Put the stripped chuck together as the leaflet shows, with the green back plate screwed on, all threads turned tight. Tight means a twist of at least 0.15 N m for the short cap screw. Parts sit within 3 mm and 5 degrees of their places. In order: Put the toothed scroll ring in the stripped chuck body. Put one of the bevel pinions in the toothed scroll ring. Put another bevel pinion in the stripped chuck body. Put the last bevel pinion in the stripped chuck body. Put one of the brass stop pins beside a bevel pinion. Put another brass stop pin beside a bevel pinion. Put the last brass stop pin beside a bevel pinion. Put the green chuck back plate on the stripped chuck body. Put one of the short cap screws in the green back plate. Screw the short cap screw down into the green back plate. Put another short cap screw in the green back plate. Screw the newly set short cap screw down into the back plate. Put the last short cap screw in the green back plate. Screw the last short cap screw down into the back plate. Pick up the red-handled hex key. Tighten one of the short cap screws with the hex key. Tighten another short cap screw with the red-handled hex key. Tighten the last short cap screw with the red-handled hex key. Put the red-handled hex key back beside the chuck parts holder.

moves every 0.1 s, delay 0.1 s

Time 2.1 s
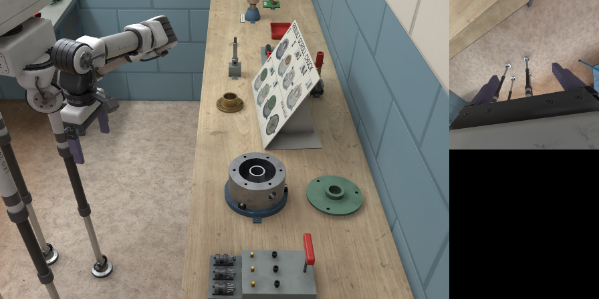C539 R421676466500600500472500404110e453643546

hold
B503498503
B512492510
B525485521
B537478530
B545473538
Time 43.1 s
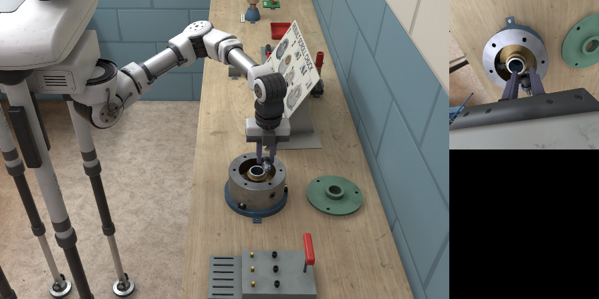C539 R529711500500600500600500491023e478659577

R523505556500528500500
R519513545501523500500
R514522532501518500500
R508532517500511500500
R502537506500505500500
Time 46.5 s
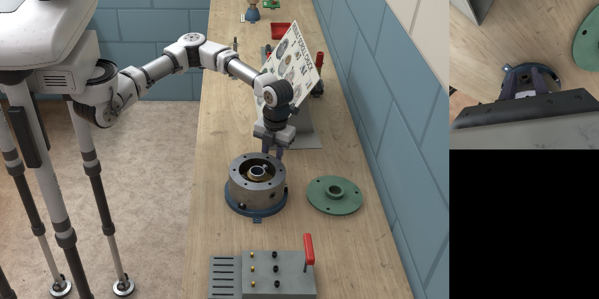C539 R533729515498600497586500449031e474672583

R502497505497500502500
hold
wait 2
R500500500500500500469
hold
hold
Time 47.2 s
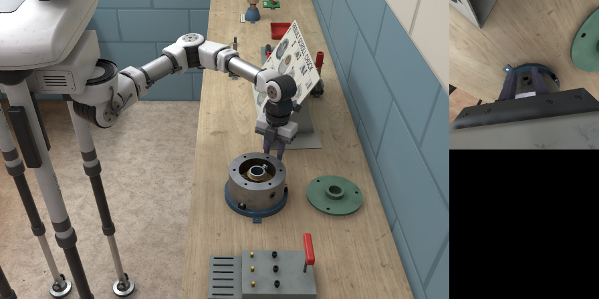C539 R534728516496600493586500449031e473673584

hold
hold
hold
hold
hold
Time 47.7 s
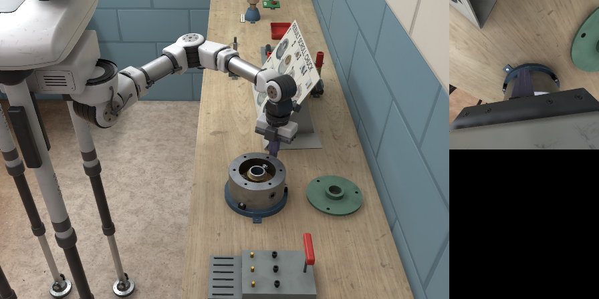C539 R534728516496600493586500449000e473673584

R499500498
R498500495
R497500493
R496500493
R496500494
hold
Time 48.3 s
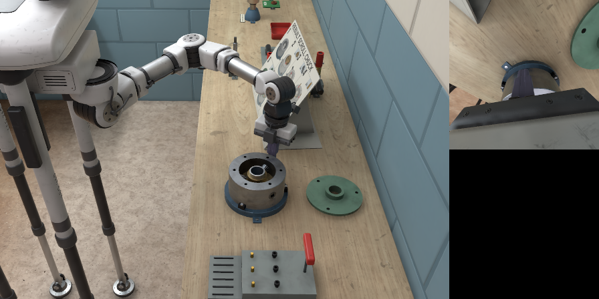C539 R533728514496600493586500449000e474673584

hold
R501497502
R503491506
R505480508500502500500
R505471504500505500520
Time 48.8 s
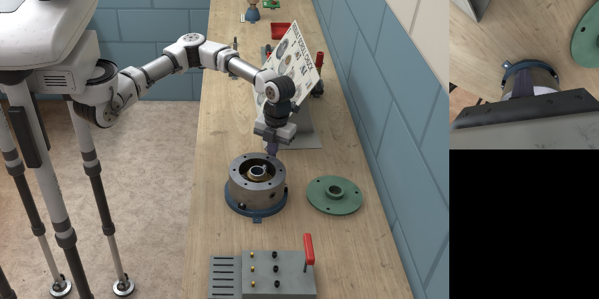C539 R533725515496600493586500449000e473671584

R501470491500507500500
R497475477501510500500
R493485459501514499500
R490494446501518499500
R487502440501521499500
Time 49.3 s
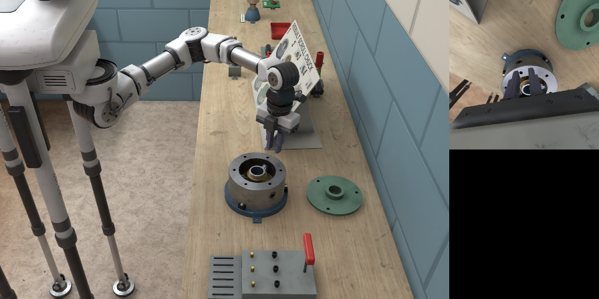C539 R532713503496600495574500433020e481665575

R486507438501522499500
R486510438501522499500
R487512439500522499500
R487514440500522499500
R486515440500522498500
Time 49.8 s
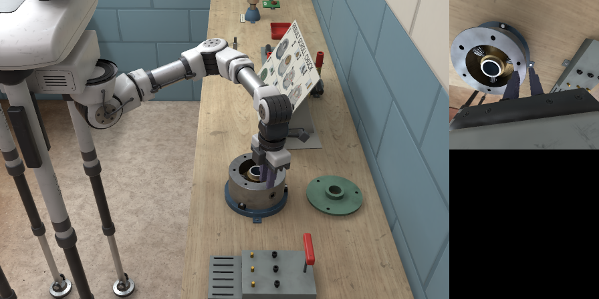C539 R525717474497600499545500411020e493666557

R486516439500522498500
R487517441500520498500
R488517447500517498500
R490515455500514499500
R493512470500510499500
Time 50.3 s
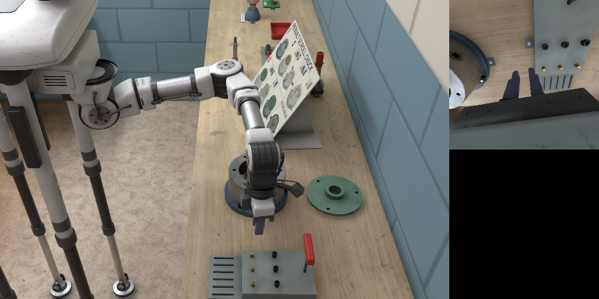C539 R518726440499600500506500400020e502670527

R496509483499506499500
R499505493
R500502498
R500500500500500500500
R500500500
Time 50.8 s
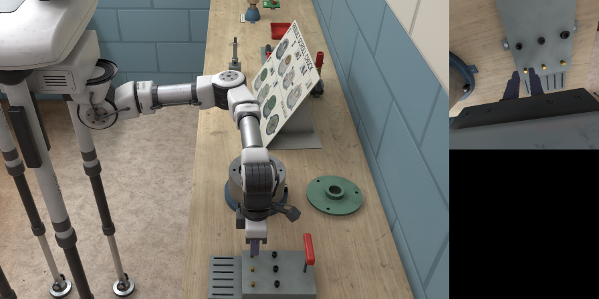C539 R516730433500600500498500400020e503671523

R500501500
R499505499
R499509499
R500511499
R500510500
R500506500
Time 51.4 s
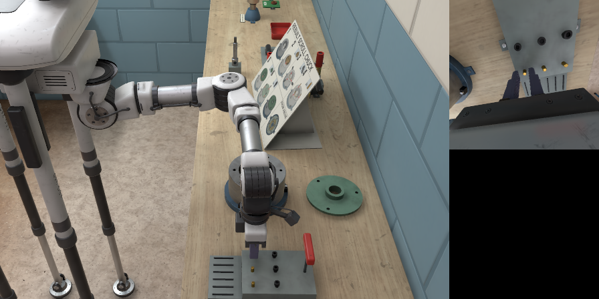C539 R516733433500600500498500400020e503673522

hold
hold
R500500500500500500480
hold
hold
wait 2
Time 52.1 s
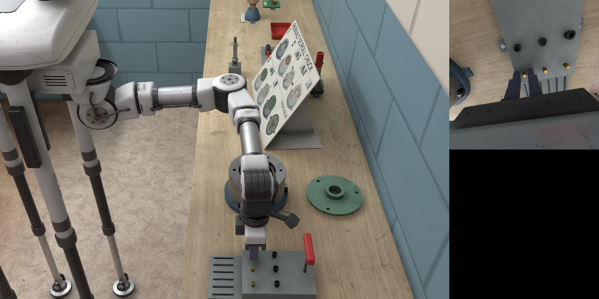C539 R516734433500600500498500400007e503674522

hold
hold
hold
R500494500
R500487501
R499478507e499493506
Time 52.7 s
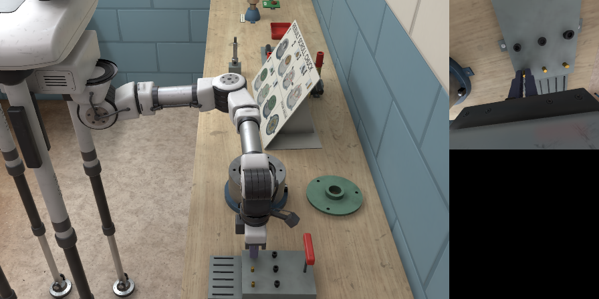C539 R516733433500600500498500400006e503673522

R497472515
R495471530
R492472544
R491477553500500501500
R490481557
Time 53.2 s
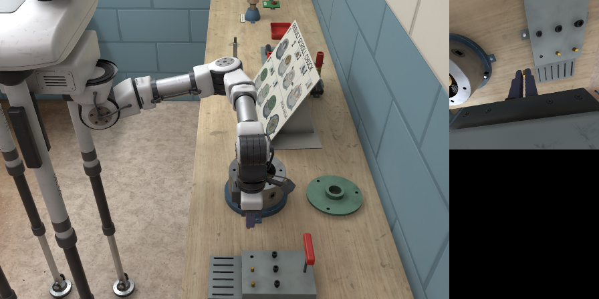C539 R513718448501600499498499400006e501667534

R490484558
R490486558
R490490559501500501500
R491494558
R492499552
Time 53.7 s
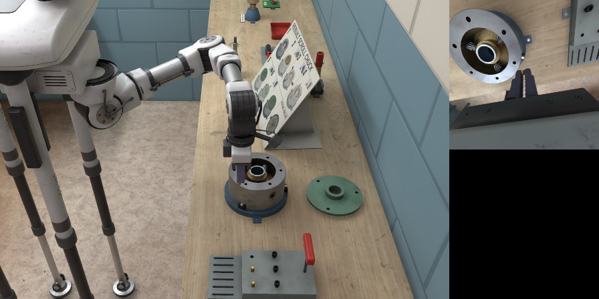C539 R508711482500600500498500400006e486665568

R492504543
R495509528
R498510514
R500507504
hold
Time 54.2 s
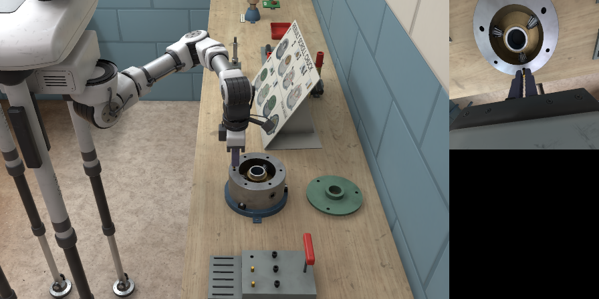C539 R506714495500600500498500400006e478668579

R500500500
hold
R500500500
R500501500
R501503500
R501504500
R501505500
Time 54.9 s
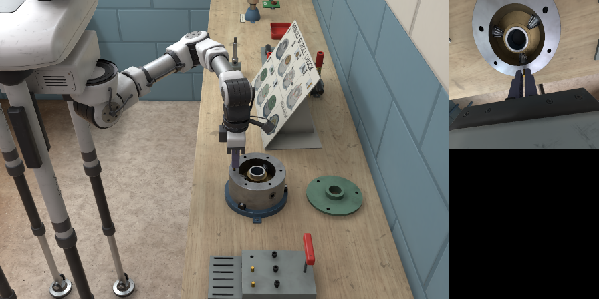C539 R506715495500600500498500400006e478669580

R500505500
R499505500
R500505500
R500505500
R500505500
